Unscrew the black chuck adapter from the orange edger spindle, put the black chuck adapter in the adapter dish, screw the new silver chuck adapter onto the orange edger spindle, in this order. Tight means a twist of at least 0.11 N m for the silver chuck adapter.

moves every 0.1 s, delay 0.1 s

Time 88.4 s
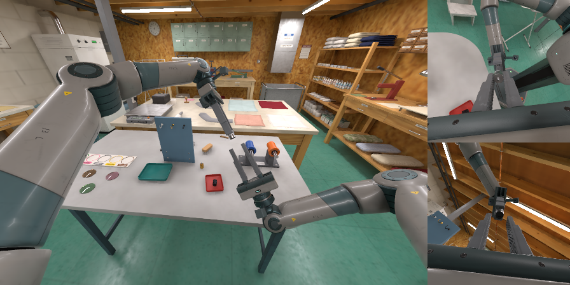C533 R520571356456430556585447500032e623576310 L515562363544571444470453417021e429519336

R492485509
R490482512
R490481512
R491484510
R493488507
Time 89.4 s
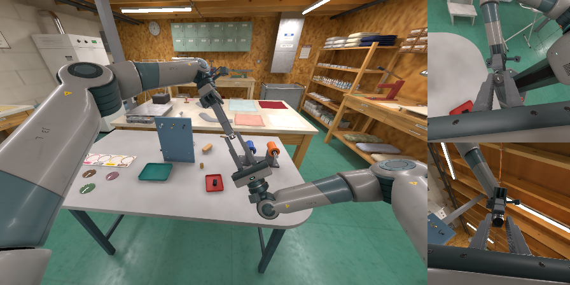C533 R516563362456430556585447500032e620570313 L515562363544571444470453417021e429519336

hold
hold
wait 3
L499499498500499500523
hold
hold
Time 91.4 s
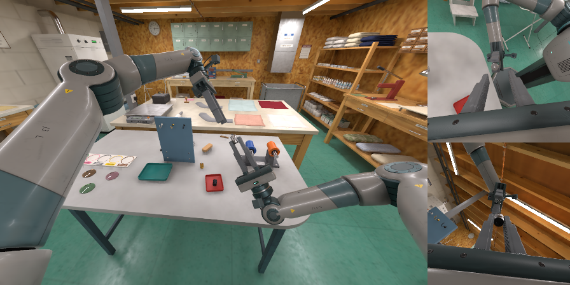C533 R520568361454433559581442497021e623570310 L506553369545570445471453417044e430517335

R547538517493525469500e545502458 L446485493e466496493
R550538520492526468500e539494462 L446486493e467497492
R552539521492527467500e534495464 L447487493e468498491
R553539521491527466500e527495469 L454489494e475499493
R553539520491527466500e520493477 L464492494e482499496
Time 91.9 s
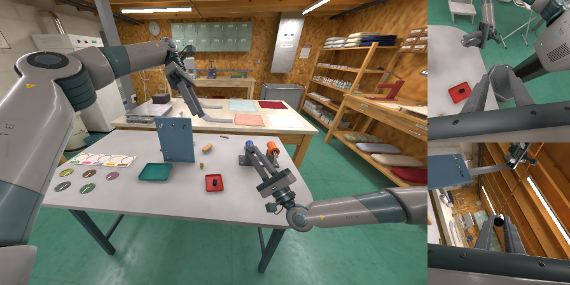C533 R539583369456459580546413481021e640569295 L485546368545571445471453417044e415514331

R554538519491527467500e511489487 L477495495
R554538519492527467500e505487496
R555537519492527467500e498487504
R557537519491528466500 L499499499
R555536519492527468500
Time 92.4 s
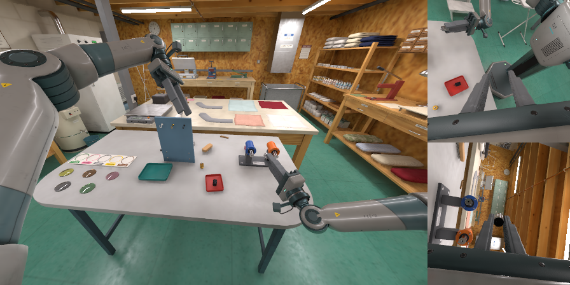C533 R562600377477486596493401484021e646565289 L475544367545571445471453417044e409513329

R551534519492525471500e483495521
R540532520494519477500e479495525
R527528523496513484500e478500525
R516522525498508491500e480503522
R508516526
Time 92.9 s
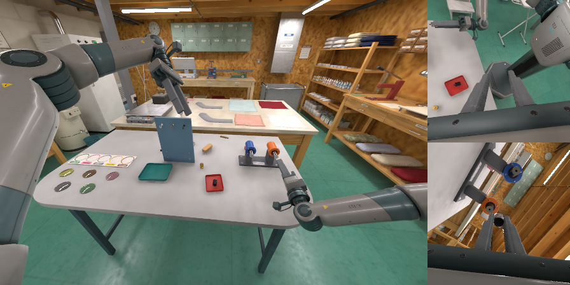C533 R581614386506499600454411502021e641563295 L475544367544571445471453417044e409513329

R504509522
R501504516
R501500509
R500499504
hold
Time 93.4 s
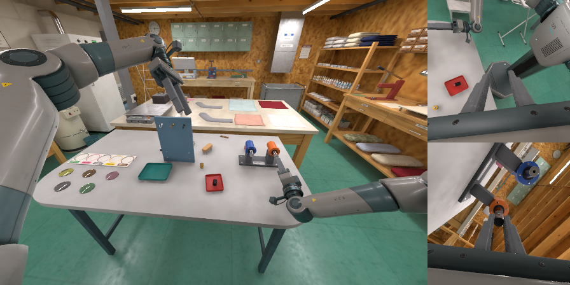C533 R583619395509500600451413505021e636564300 L475544367544571445471453417044e409513328

hold
hold
R499499501
R499499502
R499499504
R500498505
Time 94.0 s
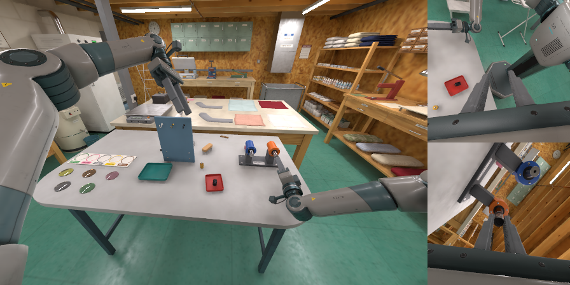C533 R583619396509500600451413505021e636564300 L475544367544571445471453417044e409513328

R500498506
R500498506
R500499504
hold
hold
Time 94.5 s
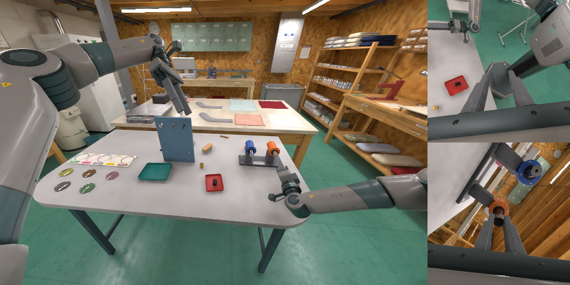C533 R584619398510500600451413505021e635564301 L475544367544571445471453417044e409513328

hold
hold
R499499500503499523500
R499499500505499546500
R499499500507499564500e514532481
R500499500507500570500
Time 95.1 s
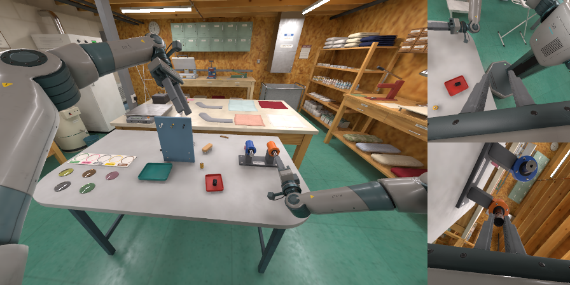C533 R584619398510500600470405503021e637567299 L475544367544571445471453417044e409513329

R500499500508500572500
R499499500508500572500e508534482
R500499500508500572500
R500499500508500572500
R499499500508500573500e503532484
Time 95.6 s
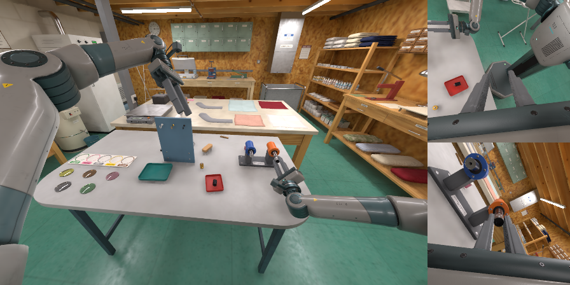C533 R584619398509500600573432494021e642584289 L475545367544571445471453417044e409513329

R500499500508500573500
R499499500508501573500
R499499500508501572500e498531486
R499499500507501572500
R499499500507501572500
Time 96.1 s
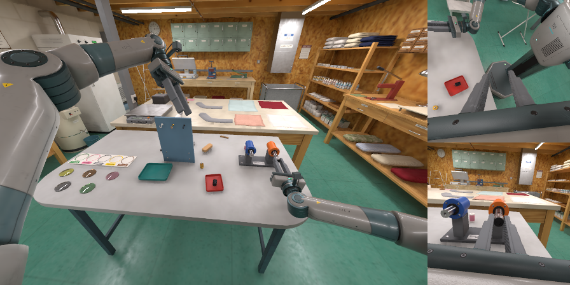C533 R584619398509500600595529491021e643596282 L475544367544571445471453417044e409513329

R499499500507501572500e494531486
R499499499507501572500
R499499499507501573500
R499499498507501573500e490533485
R499499498507501573500
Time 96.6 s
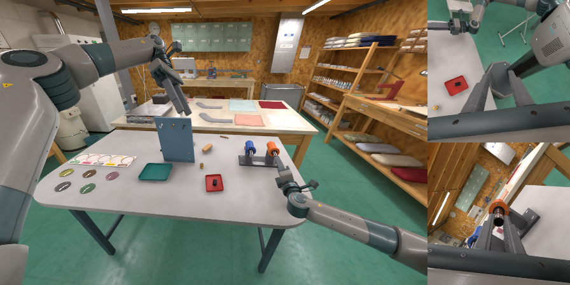C533 R584619398509500600533594497021e641606276 L475544367544571445471453417044e409513329

R499499498507501572500
R498499497507501572500e483536484
R498499497506500569500
R499499497505500550500
hold
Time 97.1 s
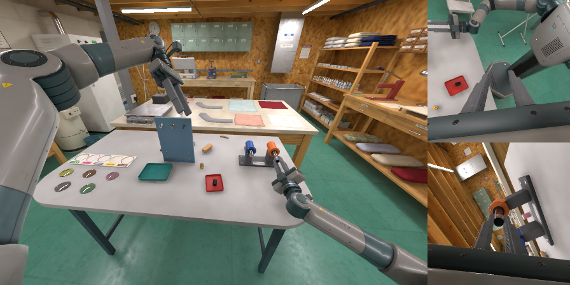C533 R584619398509500600436576506021e636620269 L475544367544571445471453417044e409513329

hold
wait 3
R498499497500500500510
R499499496500500499509
hold
hold
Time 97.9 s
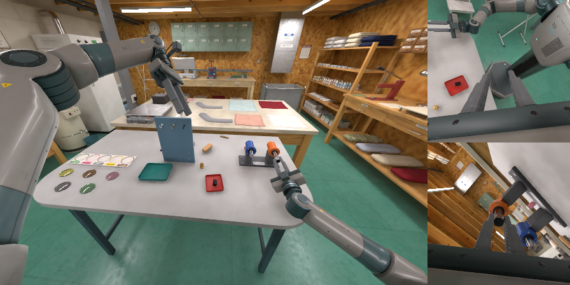C533 R584619398509500600419558507021e634624267 L475545367544571445471453417044e409513328

hold
hold
R499499499498500487500
R499500501496500465500e509480514
R499499501494500445500
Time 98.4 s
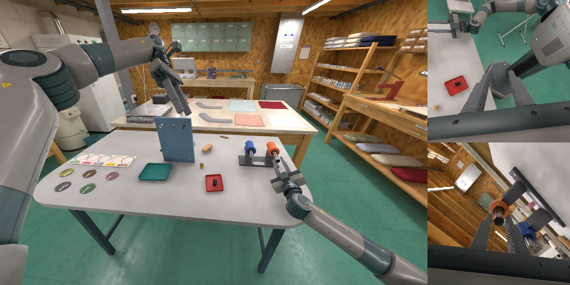C533 R584619398509500600421561507030e635624267 L475544367544571445471453417044e409513329

R500499500494500433500
R500498500493500429500e513464520
R500499500493500428500
R500498500493500428500e509464521
R500499500493500428500
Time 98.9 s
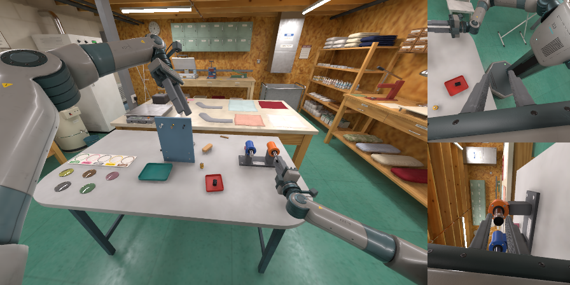C533 R583619398509500600498600500030e640611274 L475544367544571445471453417044e409513329

R501498500493500427500
R500499500492500427500e503469519
R500499500492500428500
R500499500493500428500e500469520
R500499500493500428500
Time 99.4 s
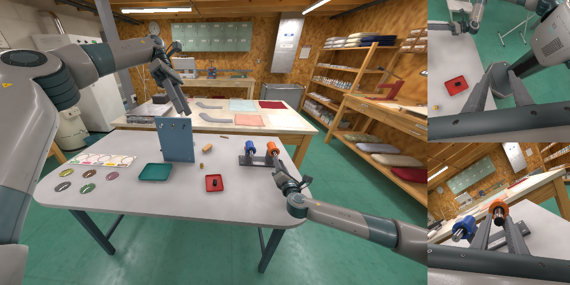C533 R583619398510500600585552492030e643598281 L475544367544571445471453417044e409513329

R500498500493500427500
R500498500493500427500e496471519
R500499500493500428500
R499499500493500428500e493468521
R499499500492501428500
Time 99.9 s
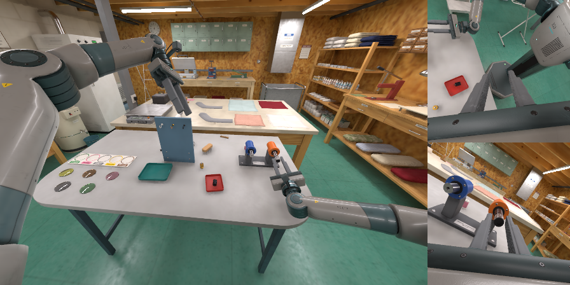C533 R584619399509499600587452491030e642585288 L475544367544571445471453417044e409513329

R500498500492501427500
R500498500492501428500e488466522
R500499500493500428500
R500499500493500428500
R500499500494500440500e484470520
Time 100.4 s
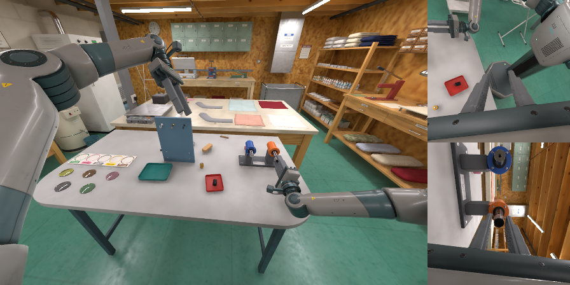C533 R584619399509499600503400499030e639572296 L475544367544571445471453417044e409513328

R500498499496501462500
R500498499
hold
R500499499499500499470
hold
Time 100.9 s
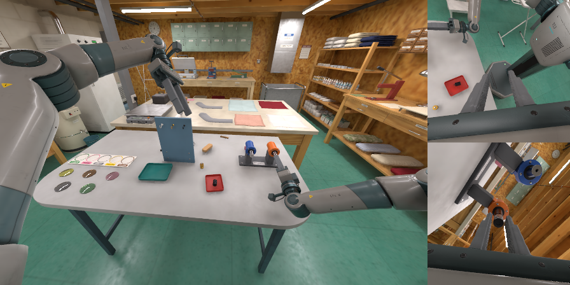C533 R584619399509499600451413504030e635564301 L475545367544571445471453417044e409513328

R500499499500500500500
hold
R499499499501500513500
R499499499503500535500
R499499499506500555500
R500499499507500567500e512534482
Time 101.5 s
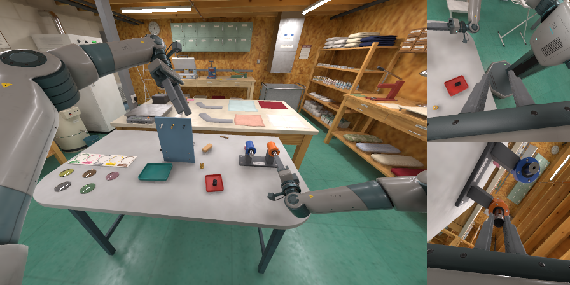C533 R584619399509500600470405503021e637569298 L475545367544571445471453417044e409513329

R500499499507500571500
R500499499507500572500
R500499499507500572500e507534482
R500499499508500572500
R500499499508500572500e503530485
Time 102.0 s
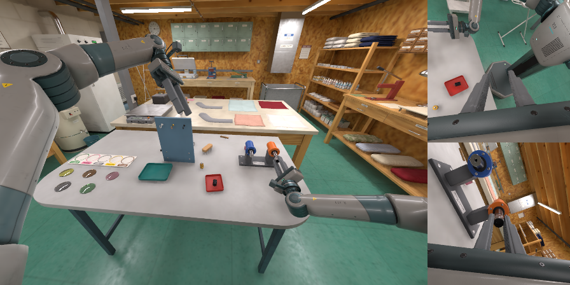C533 R584619399509500600565425494021e642582290 L475544367544571445471453417044e409513329

R499499499507500572500
R499499499507500572500
R499500499507501573500
R499500499507501573500e497531486
R499500499507501573500
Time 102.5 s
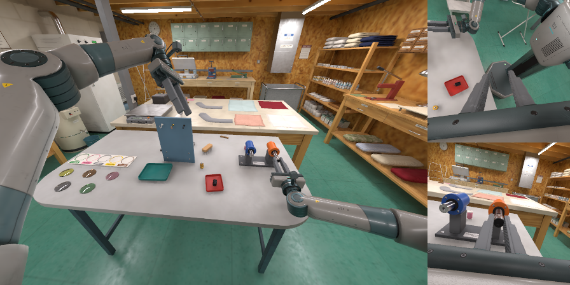C533 R584619399509500600599508491021e643592284 L475544367544571445471453417044e409513329

R499500499507501572500
R499500499507501572500e494531486
R499500499507501572500
R499499499507501573500
R498499499507501573500e488534486
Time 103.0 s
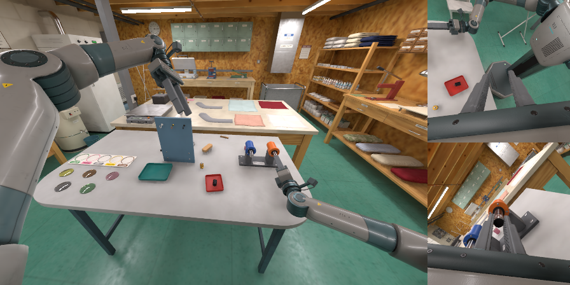C533 R584619399509500600543590496021e642605278 L475544367544571445471453417044e409513329

R498499499507501573500
R498499499507500572500
R498499499507500572500e481537485
R499499499505500560500
R499499499503500538500
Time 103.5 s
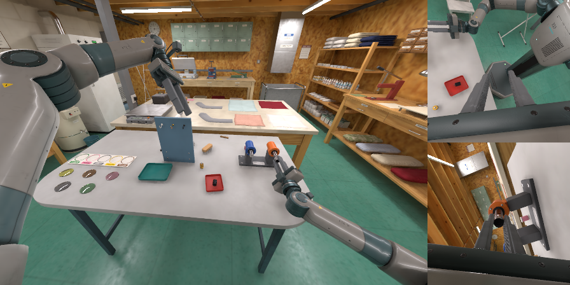C533 R584619399509500600443582505021e636619270 L475544367544571445471453417044e409513329

hold
hold
hold
hold
R498499499498500477510
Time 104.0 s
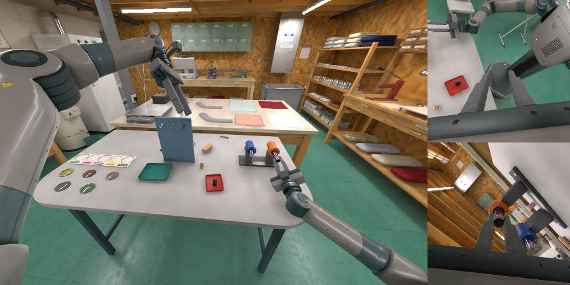C533 R584619399509500600420559507021e634624268 L475544367544571445471453417044e409513329

R499499499495500454509
R499498499494501435500e516465519
R500498499493500430500
R500499499493500428500
R501499499492500428500e511465519
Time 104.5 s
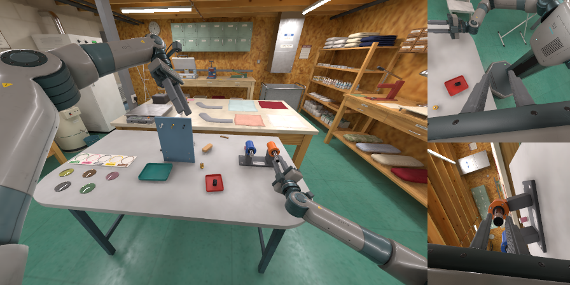C533 R583619399509500600477597502030e639612274 L475544367544571445471453417044e409513329

R501499499492500428500
R501499500493500428500e507466519
R500499500493500427500
R500499499493500427500
R500498499493500427500e501469519
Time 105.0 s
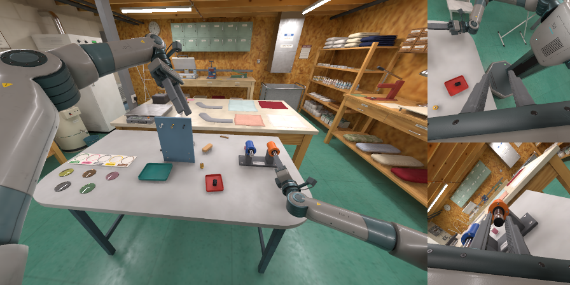C533 R584619399509500600565576494030e642601280 L475544367544571445471453417044e409513329

R499499499493500428500
R499498499493500428500
R499499499492501428500e497470519
R500499499492501428500
R500499499492500428500
